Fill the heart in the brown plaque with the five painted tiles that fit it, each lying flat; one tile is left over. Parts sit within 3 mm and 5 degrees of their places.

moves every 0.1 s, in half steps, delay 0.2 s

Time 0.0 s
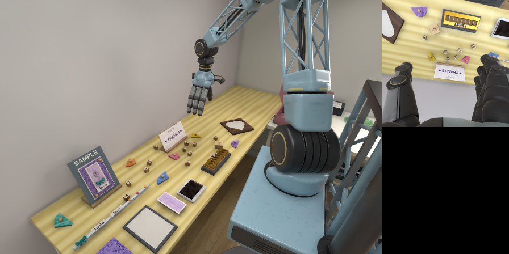C532 R516624507500600501453501412152t500408676i530590678m500590678r470590678e570484432

hold
Ri500503499r500503499
Ri500513494r500513494
Ri500520490r500520490
Ri500528482r500528482
Ri500522485r500522485
Ri500515489r500515489
Ri500508494r500508494
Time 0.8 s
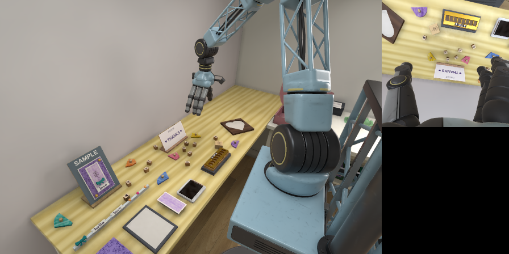C532 R516624507500600501453501412152t500407676i530613666m500590678r470613666e570484432

hold
hold
R494502494t500504500m500497500
R485504484500502500500t500507500m500493500
R470510470500504500500t500510500m500490500
R454516452498506501500t500511500m500490500
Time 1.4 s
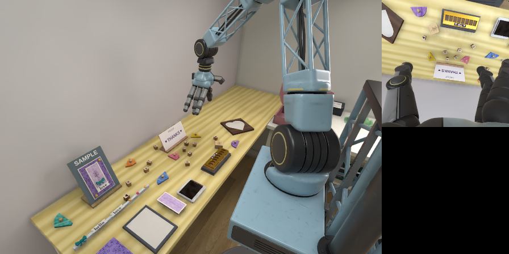C532 R516624506500600501452500412152t500409676i530625657m500588678r470625657e570484432

R438522435498506501500t500510499m500490499
R425526421498508501500t500508499m500489499
R416530413498510501500t500507499m500489499
R414530412499510503500t500506500m500490500
R416530413499510503500t500507500m500490500
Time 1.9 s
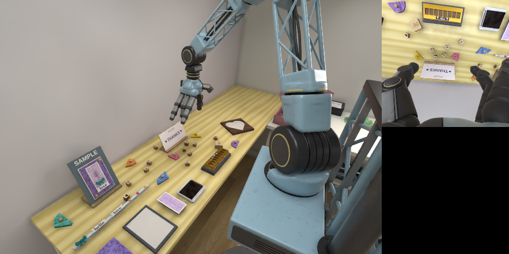C532 R500630489500600499447499416124t500424676i530625657m500571678r470625657e563483430

R416530413496510501500t500507500m500489500
R413530414496508501500t500508500m500488500
R413530416497508503500t500509500m500488500
R413530416499510503500t500509500m500488498
R413530416499510503500t500509500m500488493
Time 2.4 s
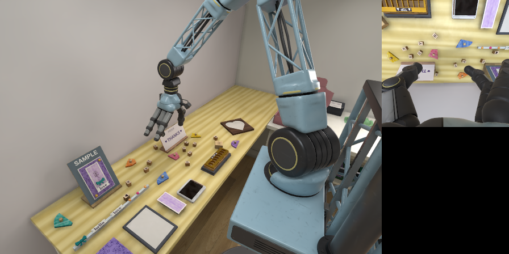C532 R476638466499600498439497421099t500433676i530625657m500555678r470625657e548485428

R411530415497510503500t500509500m500488488
R411530417497510503500t500509500m500489485
R410530419497508503500t500509500m500490489
R408530420499508503500t500509497m500490494
R406530420499510504500t500511492m500490498
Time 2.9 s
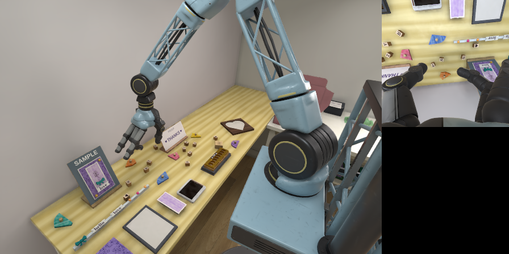C532 R451647443497600496431495427067t500445676i530625657m500535664r470625657e530490425

R406530420497510505500t500512487m500490499
R407530422497510503500t500511484m500494499
R407530424499510503500t500510488m500495500
R407530424499510504500t500509493m500496500
R405530425499508504500t500507498
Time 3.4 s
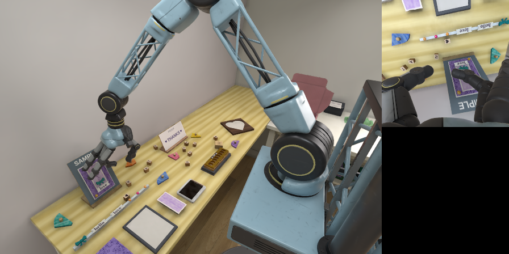C532 R425655421495600494425492434037t500463662i530625657m500523660r470625657e509500419

R404530425499508503500t500506500
R404532425499510503500t500505501
R404530427499510504500t500506501
R404528427499510504500
R412526433499508504500t500505500
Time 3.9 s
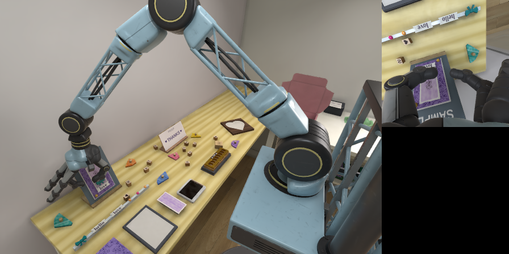C532 R399664400493600494419491442024t500472657i530625657m500519660r470625657e489513409

R426524443499506504500t500501499i500499500m500498499r500499500
R446518460499506504500t500504498i500496503m500492497r500496503
R463510474t500502500i500500499m500500501r500500499
R479504488t500503499i500500501m500497499r500500501
R494502495t500501501i500502498m500504502r500502498
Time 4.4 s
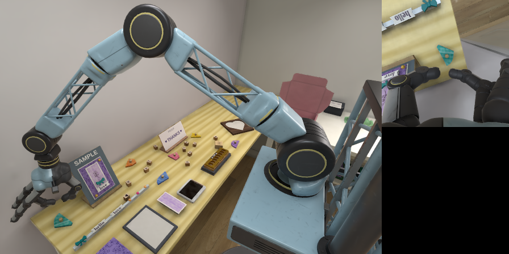C532 R379670385490599494416488448015t500477657i530622658m500516658r470622658e474526398

hold
R501498502
R499498503500502500500
Ri500501500m500501500r500501500
R500500500500500500500
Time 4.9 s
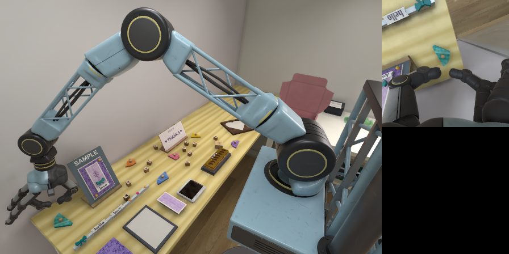C532 R377670383490599494416488448017t500479658i530624657m500519660r470624657e473528396

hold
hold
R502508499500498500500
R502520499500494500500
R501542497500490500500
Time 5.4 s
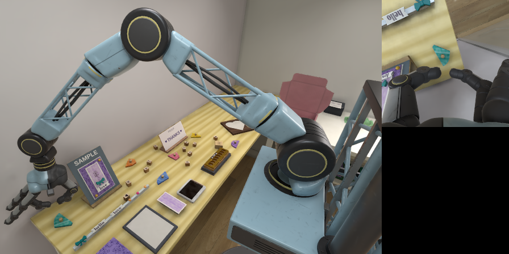C532 R377670384490599494415488448017t500479658i530625657m500519660r470625657e473528396

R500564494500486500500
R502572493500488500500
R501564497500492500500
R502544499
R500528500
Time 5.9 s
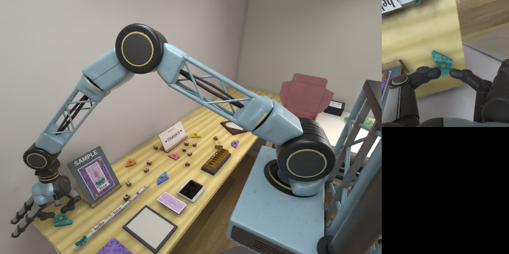C532 R377685382491599493421489440017t500479658i530625657m500519660r470625657e468536398

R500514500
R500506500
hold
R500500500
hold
